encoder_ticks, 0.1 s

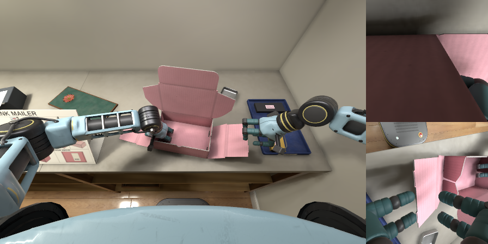R joints 62 89 -82 129 97 -54 -45, 357 -238 116, 10 46 -88, 18 87 47, 32, tips 19 -24 110, 19 23 109, -19 24 110, -19 -24 109. L joints 57 38 -90 107 -134 74 152, 430 101 -3, 24 -2 -97, 23 97 4, 0, tips 19 8 106, 19 -5 105, -19 -5 106, -19 8 107. Torso joints 771. Base. Head 0 58. Camera 118 -2 607, 53 0 -85, 0 -100 0
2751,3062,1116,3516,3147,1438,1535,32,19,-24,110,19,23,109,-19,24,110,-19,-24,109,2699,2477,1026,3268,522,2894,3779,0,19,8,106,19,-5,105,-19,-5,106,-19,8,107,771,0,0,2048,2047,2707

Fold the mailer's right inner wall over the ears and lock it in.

2711,3024,1087,3477,3131,1502,1512,34,19,-25,109,19,25,109,-19,25,109,-19,-25,109,2689,2479,1020,3260,511,2873,3779,0,19,-2,100,19,8,95,-19,8,95,-19,-8,94,770,0,0,2048,2047,2707
